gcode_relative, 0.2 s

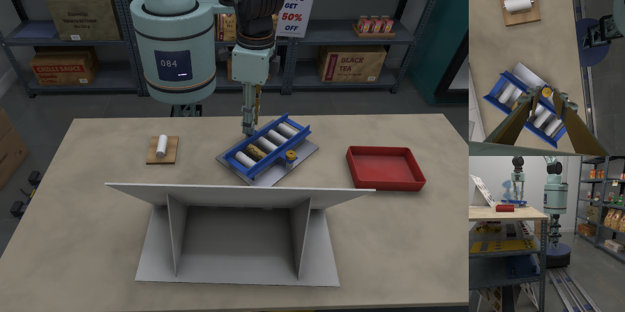R 476 254 925, -1 0 -100, -95 30 1, 35. Base. Camera 1178 183 1495, -70 3 -71, 3 100 1

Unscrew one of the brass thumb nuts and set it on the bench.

G91 G1 X0.4 Y0.0 Z-4.5
